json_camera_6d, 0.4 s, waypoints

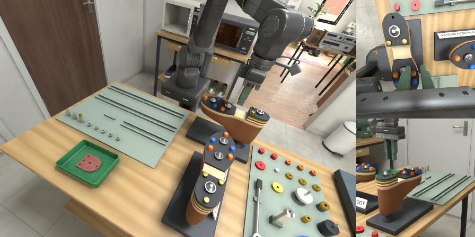R 219 -65 551, -16 73 66, -42 56 -72, 20. Base. Camera 541, 15 -73 -66
{"arm": {"position": [0.219, -0.065, 0.551], "rotation": [0.894, 0.391, -0.217, -0.418, 0.558, -0.717], "gripper": 0.020}, "base": [0.000, 0.000, 0.000]}

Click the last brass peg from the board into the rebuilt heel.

{"arm": {"position": [0.074, -0.066, 0.565], "rotation": [0.895, 0.391, -0.217, -0.418, 0.559, -0.716], "gripper": 0.020}, "base": [0.000, 0.000, 0.000]}
